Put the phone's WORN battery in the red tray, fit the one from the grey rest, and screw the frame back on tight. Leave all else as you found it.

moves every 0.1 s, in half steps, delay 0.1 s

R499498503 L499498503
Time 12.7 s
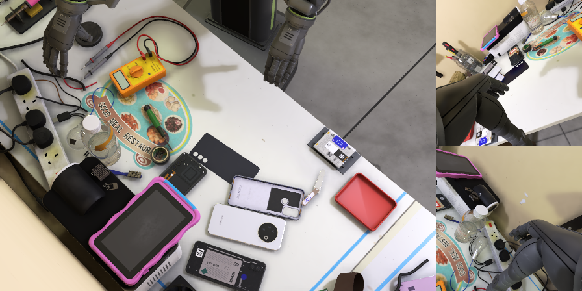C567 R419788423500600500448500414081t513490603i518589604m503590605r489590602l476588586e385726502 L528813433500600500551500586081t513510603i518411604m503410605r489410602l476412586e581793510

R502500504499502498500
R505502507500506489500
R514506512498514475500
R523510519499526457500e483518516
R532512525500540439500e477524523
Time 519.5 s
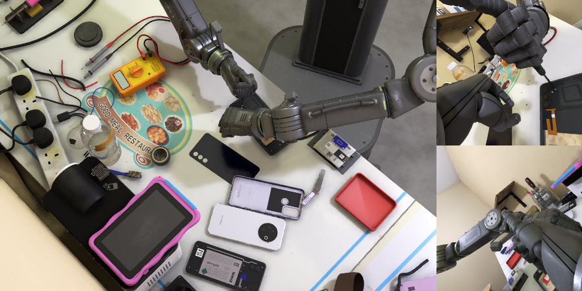C567 R521813421599491488487486402000t559578567i520536549m505535543r489534539l476531541e453781501 L501836402480598507592521468007t513475604i513447606m505463562r492466555l482467550e601781404

R497506519502452499500
R496506517502452499500
R494506516501452497500
R495506515502458499500
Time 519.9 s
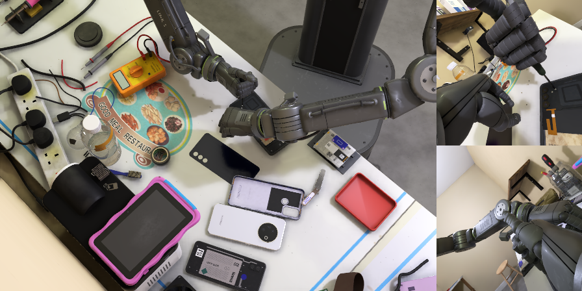C567 R520813424598491516515486402000t559578567i520536549m505535543r489534539l476531541e453778493 L501836402480598507592521468007t513475604i513447606m505463562r492466555l482467550e601781404

R495504513502464499500
R498502510502476499500
R500496504
R501494502
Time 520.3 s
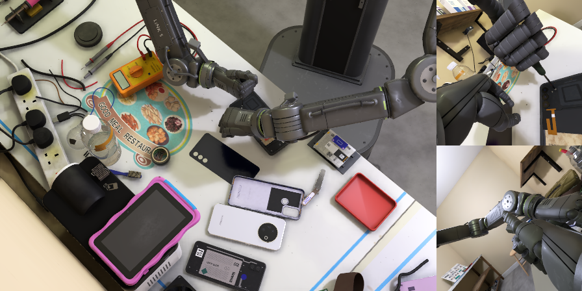C567 R519813427594492534533486407000t559578567i520536549m505535543r489534539l476531541e453778488 L501836402480598507592521468007t513475604i513447606m505463562r492466555l482467550e601781404

R501490502
hold
R503494503
hold
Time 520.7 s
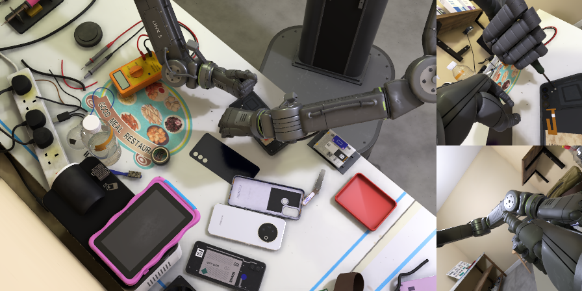C567 R519812427593491535534486407000t559578567i520536549m505535543r489534538l476531541e453777488 L501836402480598507592521468007t513475604i513447606m505463562r492466555l482467550e601781404

hold
hold
R507496486499544498500
R512494471499586498500
R509494464499618498500e510534611
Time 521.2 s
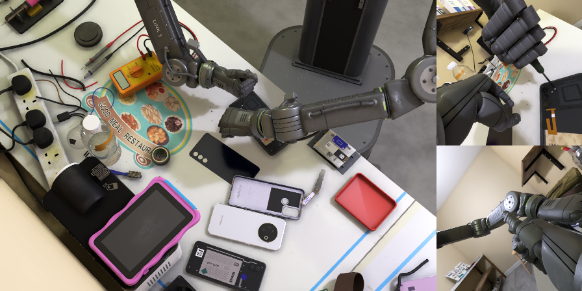C567 R520812425597490523522485403000t559578567i520536549m505535543r489534538l476531541e452778495 L501836402480598507592521468007t513475604i513447606m505463562r492466555l482467550e601781404

R503496462502626499500
R496500460503628501500
R490504461504628500500
R477504466504628500500
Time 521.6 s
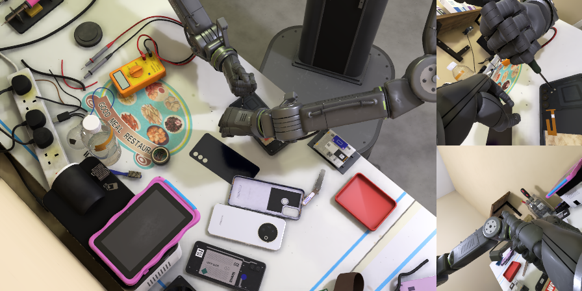C567 R520810415587488453452484414000t559578567i520536549m505535543r489534538l476531541e463792514 L501836402480598507592521468007t513475604i513447606m505463562r492466555l482467550e601781404

R467506473504632498500e702636573
R458506478506634498500e719616530
R455508482506634498500
R456508488506634498500
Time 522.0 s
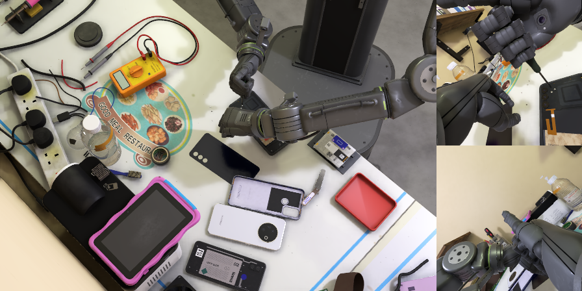C567 R512811408531488406406485471000t558578567i520536549m505535543r489534538l476531541e497813522 L501836402480598507592521468007t513475604i513447606m505463562r492466555l482467550e601781404

R459508495503626497500
R475504502501590497500
R488504503
R497502503
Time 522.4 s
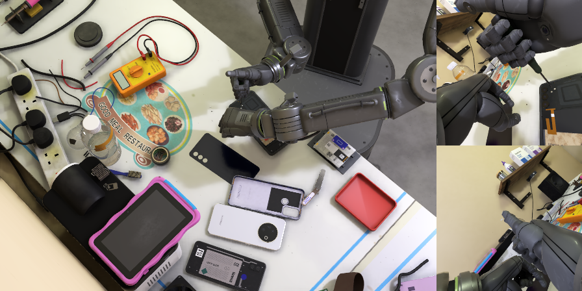C567 R504812407468489406407486533000t558578567i520536549m505535543r489534538l476531541e522818511 L501836402480598507592521468007t513475604i513447606m505463562r492466555l482467550e601781404

R499504503
R501504502
R501504502
hold
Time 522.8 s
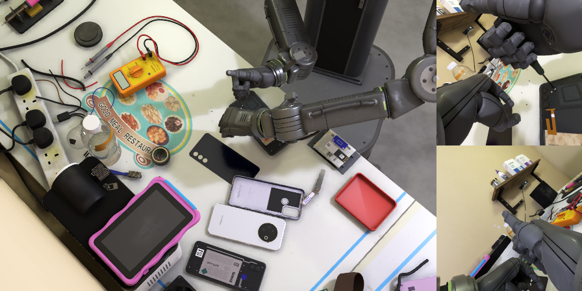C567 R503813407464490407408486537000t558578567i520536549m505535543r489534538l476531541e523818510 L501836402480598507592521468007t513475604i513447606m505463562r492466555l482467550e601781404

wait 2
R501502502
R502504504
R505504502500492500500
R507504501500482500500
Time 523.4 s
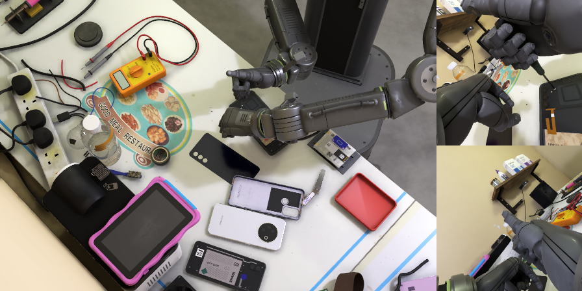C567 R504813407465490407408486536000t559578567i520536549m505535543r489534539l476531541e523818510 L501836402480598507592521468007t513475604i513447606m505463562r492466555l482467550e601781404

R512504502500470500500
R514504503498460501500
R519504503498452501500e425490538
R522504506497444499500e409484541
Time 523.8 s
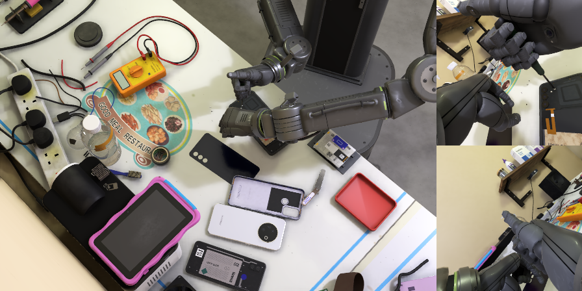C567 R506813407485490402402486516000t559578567i520536549m505535543r489534539l476531541e515818516 L501836402480598507592521468007t513475604i513447606m505463562r492466555l482467550e601781404

R523504508499434498500
R526504511499428498500
R526504515500422500500
R527504517498418501500
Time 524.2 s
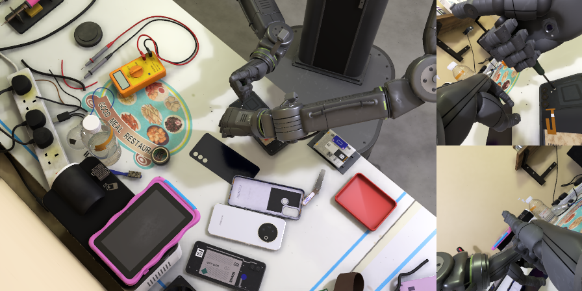C567 R512813408525491404404486477000t559578567i520536549m505535543r489534539l476531541e496812522 L501836402480598507592521468007t513475604i513447606m505463562r492466555l482467550e601781404

R526504520497416499500
R525504522499416498500
R521504524502418499500
R517504525502420499500
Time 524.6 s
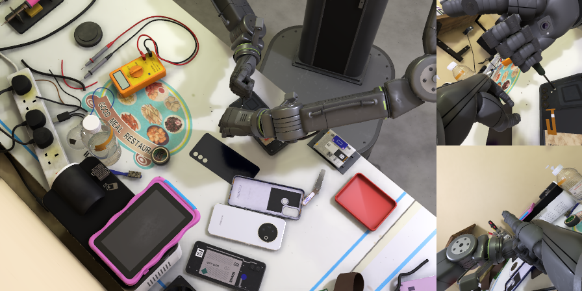C567 R517813412567490427426485434000t559578567i520536549m505535543r489534538l476531541e473800520 L501836402480598507592521468007t513475604i513447606m505463562r492466555l482467550e601781404

R513506525502426499500
R507504523501434497500
R507504521501442497500
R504504520501448497500
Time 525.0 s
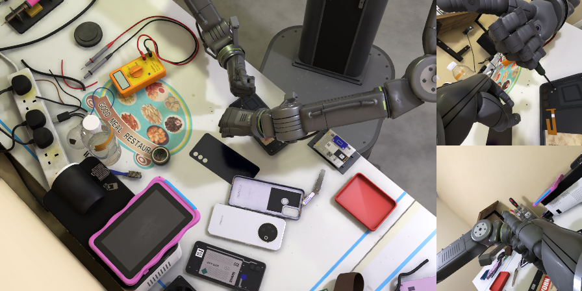C567 R520813416590490458457486411000t559578567i520536549m505535543r489534538l476531541e459788511 L501836402480598507592521468007t513475604i513447606m505463562r492466555l482467550e601781404

R503506518502450499500
R501506519502452499500
R501504519502452499500
R500504520501452497500
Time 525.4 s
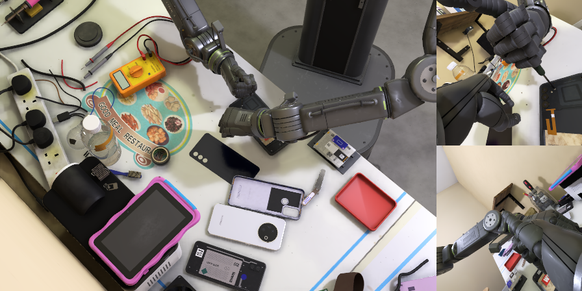C567 R521813420598491485484486402000t559578567i520536549m505535543r489534539l476531541e454781503 L501836402480598507592521468007t513475604i513447606m505463562r492466555l482467550e601781404

R499504518501452497500
R497504519501452497500
R497506519502452499500
R496506517502452499500
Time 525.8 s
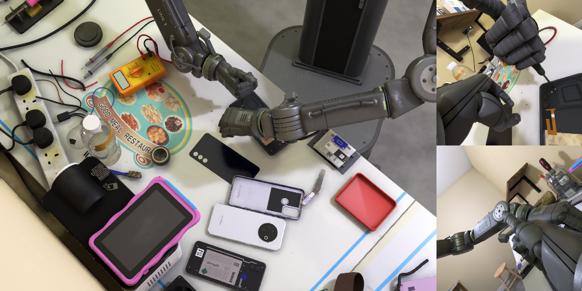C567 R520813424599491512511486402000t559578567i520536549m505535543r489534539l476531541e452778495 L501836402480598507592521468007t513475604i513447606m505463562r492466555l482467550e601781404

R495506515502456499500
R495504513502464499500
R498500510501476497500
R500496504
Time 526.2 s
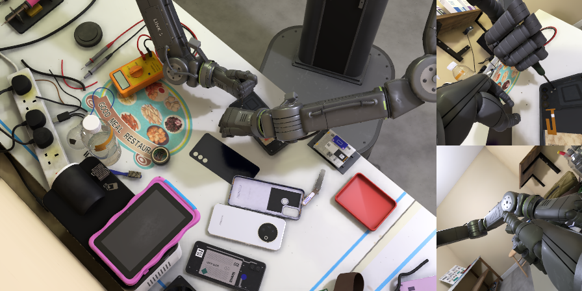C567 R519813426594492534532486406000t559578567i520536549m505535543r489534539l476531541e453778489 L501836402480598507592521468007t513475604i513447606m505463562r492466555l482467550e601781404

R501492502
R503490503
R503490503
hold
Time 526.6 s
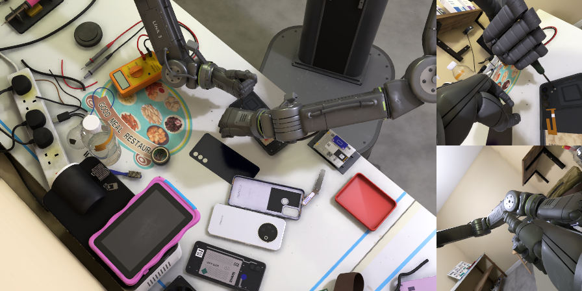C567 R519812427593490535534486407000t559578567i520536549m505535543r489534538l476531541e453777488 L501836402480598507592521468007t513475604i513447606m505463562r492466555l482467550e601781404

hold
hold
hold
R507496486500544500500
R512494471499586498500
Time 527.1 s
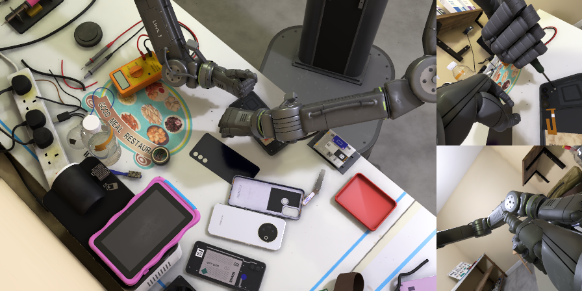C567 R519812426595490530528486405000t559578567i520536549m505535543r489534538l476531541e453777490 L501836402480598507592521468007t513475604i513447606m505463562r492466555l482467550e601781404

R511494463500618500500
R505498461502626499500e536562617
R496502460504628500500
R488504462504628500500
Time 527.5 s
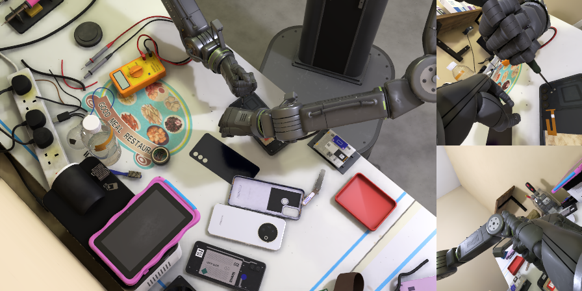C567 R520810416591488461460484410000t559578567i520536549m505535543r489534538l476531541e457786509 L501836402480598507592521468007t513475604i513447606m505463562r492466555l482467550e601781404

R477504466504630500500
R467506473504632500500e702636573
R458508478506632498500e719616530
R456508484506634498500e721594483
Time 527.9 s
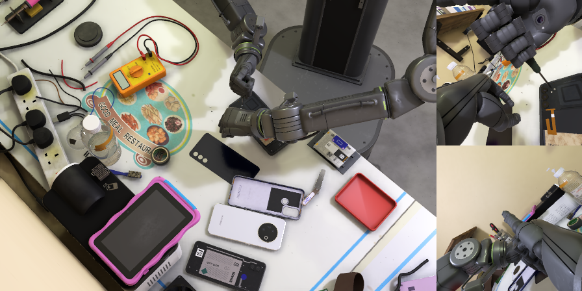C567 R514811409540488409409485462000t558578567i520536549m505535543r489534538l476531541e488809523 L501836402480598507592521468007t513475604i513447606m505463562r492466555l482467550e601781404

R457508490504634498500
R459508495504626498500
R474504500501590497500
R490504502501548497500
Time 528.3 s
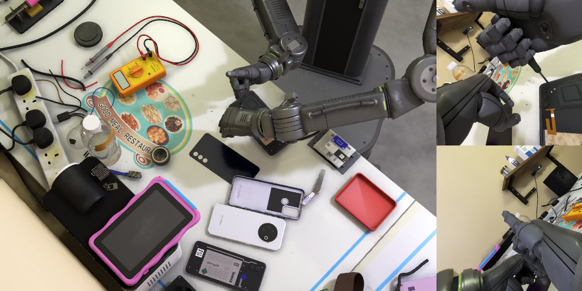C567 R504812407471489405406485530000t558578567i520536549m505535543r489534538l476531541e519818512 L501836402480598507592521468007t513475604i513447606m505463562r492466555l482467550e601781404

R497502503
R499502503
R499504503
R501504502
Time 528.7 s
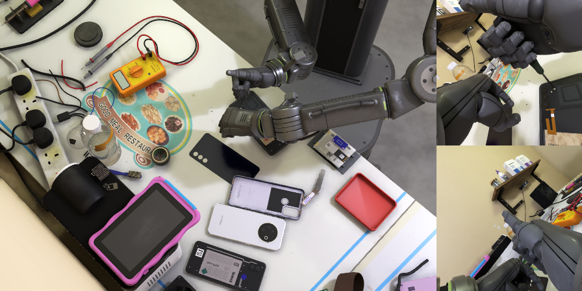C567 R503813407464490407408486537000t558578567i520536549m505535543r489534538l476531541e523819510 L501836402480598507592521468007t513475604i513447606m505463562r492466555l482467550e601781404

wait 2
R501504502
R501506502500498500500
R505506502500490500500
R508504503500480500500
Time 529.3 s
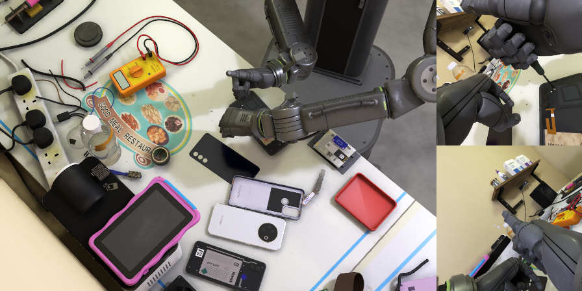C567 R503813407464490407408486537000t559578567i520536549m505535543r489534539l476531541e522818510 L501836402480598507592521468007t513475604i513447606m505463562r492466555l482467550e601781404

R512504502498470501500
R514504503497462499500
R519504503497452499500
R522504506497444499500
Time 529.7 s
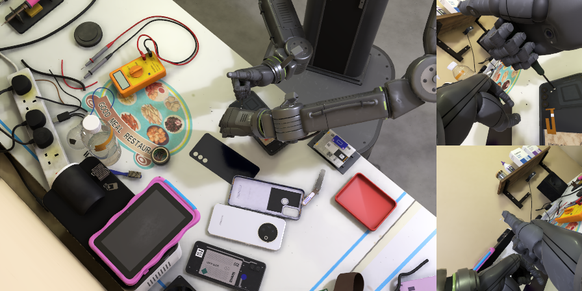C567 R506813407481491402403486520000t559578567i520536549m505535543r489534539l476531541e515818516 L501836402480598507592521468007t513475604i513447606m505463562r492466555l482467550e601781404

R525504507498434501500e391474539
R526504511498428501500e375464533
R526504515499422498500
R527504517499418498500
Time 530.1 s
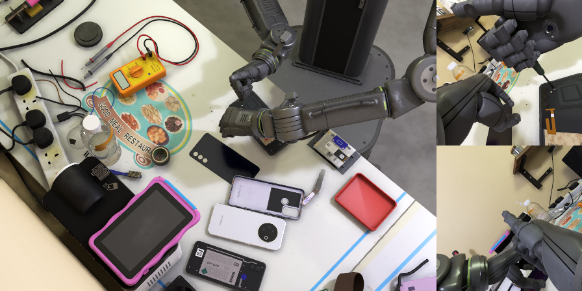C567 R511813408519490402403485482000t559578567i520536549m505535543r489534539l476531541e496812522 L501836402480598507592521468007t513475604i513447606m505463562r492466555l482467550e601781404

R526504520499416498500
R525504522499416498500
R519504525500418500500
R517504525500420500500
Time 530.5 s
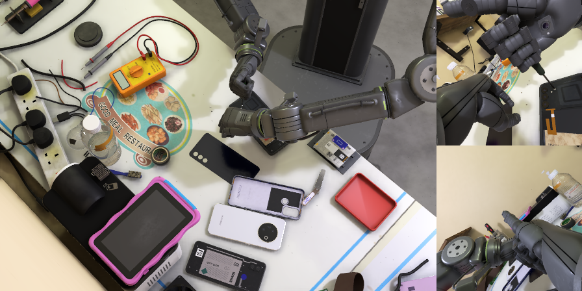C567 R517813411563490423422485439000t559578567i520536549m505535543r489534538l476531541e473800520 L501836402480598507592521468007t513475604i513447606m505463562r492466555l482467550e601781404

R513506525502426499500
R509506522502434499500
R507504521502442499500
R504504520501448497500
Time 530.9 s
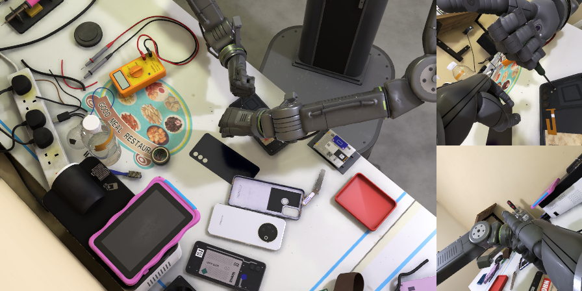C567 R520813416589491455454485413000t559578567i520536549m505535543r489534538l476531541e458788511 L501836402480598507592521468007t513475604i513447606m505463562r492466555l482467550e601781404

R501504519501450497500
R501504519501450497500
R501506519502452499500
R501506519502452499500
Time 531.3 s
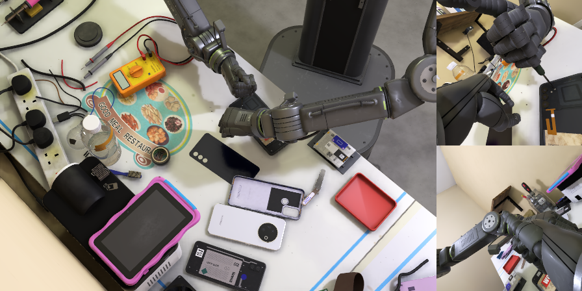C567 R520813419598491482481486403000t559578567i520536549m505535543r489534539l476531541e454781503 L501836402480598507592521468007t513475604i513447606m505463562r492466555l482467550e601781404

R499504518502452499500
R497504519501452497500
R496504517501452497500
R496504517501452497500
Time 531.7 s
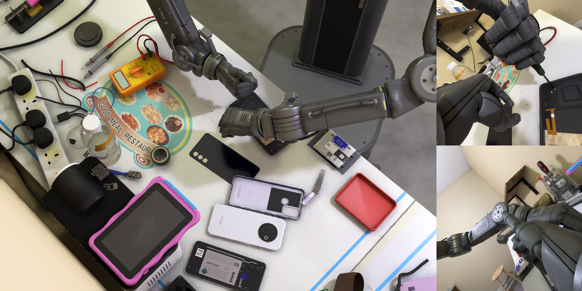C567 R520813423599491509508486401000t559578567i520536549m505535543r489534539l476531541e452778495 L501836402480598507592521468007t513475604i513447606m505463562r492466555l482467550e601781404

R495506515502458499500
R495504513502464499500
R498502510502476499500
R500496506
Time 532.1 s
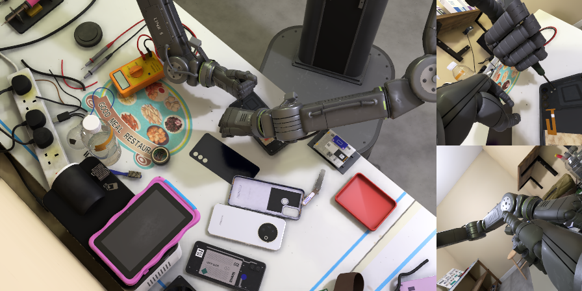C567 R519813426594491532531486406000t559578567i520536549m505535543r489534539l476531541e453778489 L501836402480598507592521468007t513475604i513447606m505463562r492466555l482467550e601781404

R502492504
R502490504
hold
R503494501
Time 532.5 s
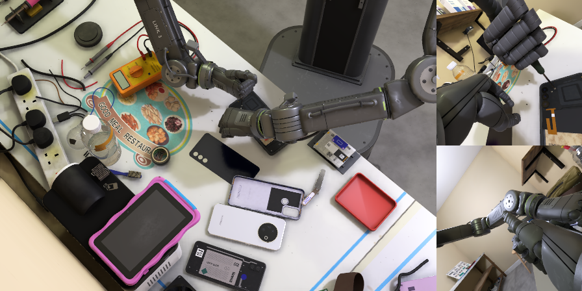C567 R519812427593490535534486407000t559578567i520536549m505535543r489534538l476531541e453777488 L501836402480598507592521468007t513475604i513447606m505463562r492466555l482467550e601781404

hold
hold
hold
R507496486499542498500
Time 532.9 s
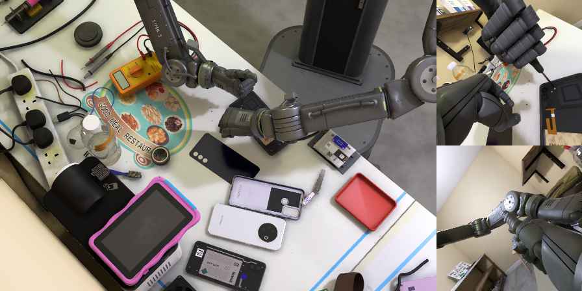C567 R519812427593490535534486407000t559578567i520536549m505535543r489534538l476531541e453777488 L501836402480598507592521468007t513475604i513447606m505463562r492466555l482467550e601781404

R513494473497586499500
R511494463499618498500
R505498461502626499500e537562619
R496502460504628500500e574594619
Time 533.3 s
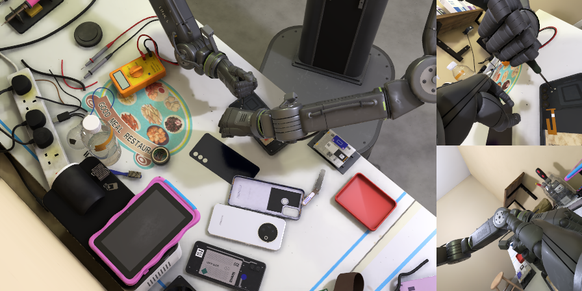C567 R520810419597488479477484404000t559578567i520536549m505535543r489534538l476531541e454782504 L501836402480598507592521468007t513475604i513447606m505463562r492466555l482467550e601781404

R491504463504628500500
R478504468504630500500
R467506473504632500500
R458508478506632498500e719618532
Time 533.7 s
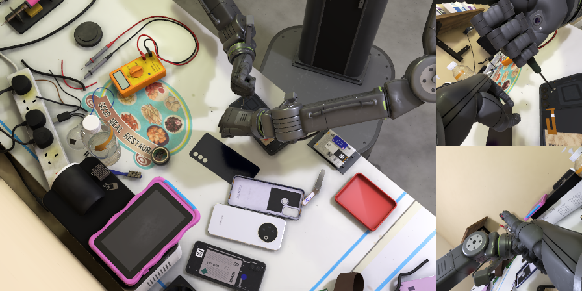C567 R516810410557488419418484445000t559578567i520536549m505535543r489534538l476531541e479804522 L501836402480598507592521468007t513475604i513447606m505463562r492466555l482467550e601781404

R456508484506634498500e721594483
R457508490506634498500
R459506495503626497500
R474504500501590497500
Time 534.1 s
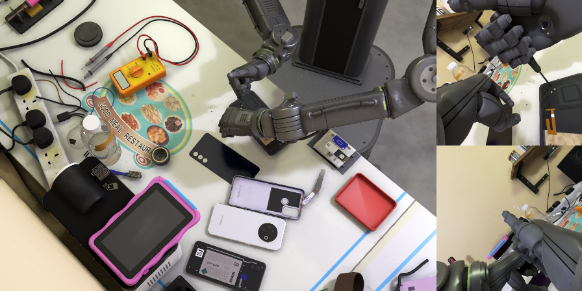C567 R505812407484489402403485517000t558578567i520536549m505535543r489534538l476531541e514818516 L501836402480598507592521468007t513475604i513447606m505463562r492466555l482467550e601781404

R490504502
R497504503
hold
R499504503
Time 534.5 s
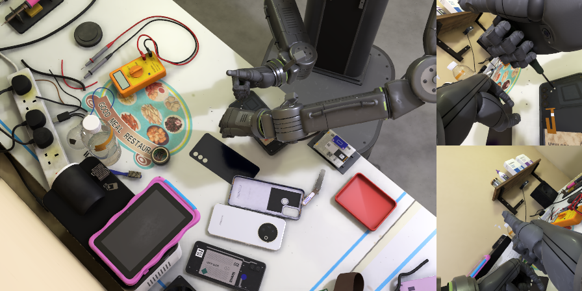C567 R503813407464490407408486537000t558578567i520536549m505535543r489534538l476531541e522818510 L501836402480598507592521468007t513475604i513447606m505463562r492466555l482467550e601781404

hold
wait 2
R501500502
hold
hold
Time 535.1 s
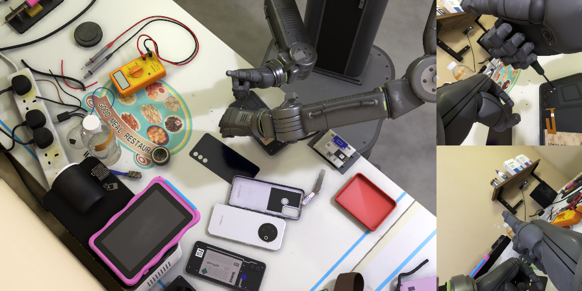C567 R503813407464490407408486537000t559578567i520536549m505535543r489534538l476531541e523818510 L501836402480598507592521468007t513475604i513447606m505463562r492466555l482467550e601781404

R503502501
R503504503
R505504502500492500500
R508504503500482500500
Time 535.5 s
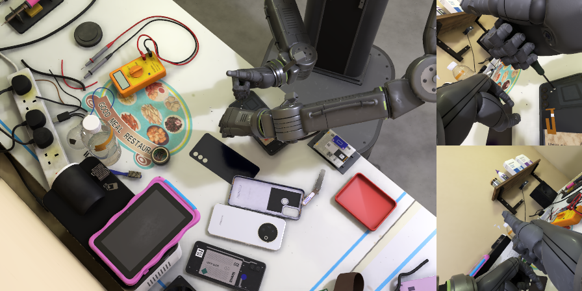C567 R504813407465490407408486536000t559578567i520536549m505535543r489534539l476531541e522818510 L501836402480598507592521468007t513475604i513447606m505463562r492466555l482467550e601781404

R512504502498470501500
R514504503498460501500
R519504503497452499500
R520504507499444498500
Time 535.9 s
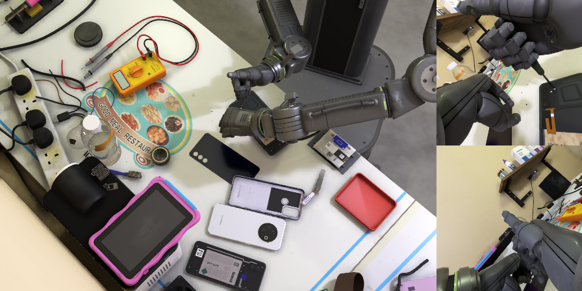C567 R506813407485490402402486516000t559578567i520536549m505535543r489534539l476531541e515818516 L501836402480598507592521468007t513475604i513447606m505463562r492466555l482467550e601781404

R523504508499434498500e393474539
R526504511498428501500e375464533
R528504514497422499500
R527504517497418499500
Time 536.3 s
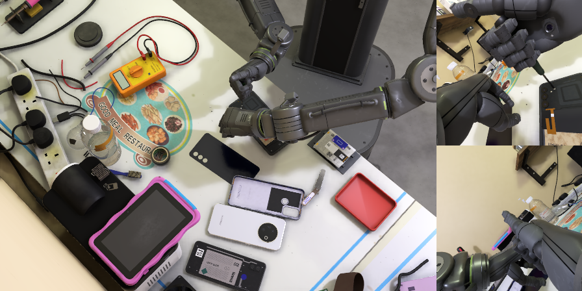C567 R512813408525490404404485477000t559578567i520536549m505535543r489534539l476531541e496812522 L501836402480598507592521468007t513475604i513447606m505463562r492466555l482467550e601781404

R526504520499416498500
R523504523500416500500
R519504525500418500500
R516504523502420499500
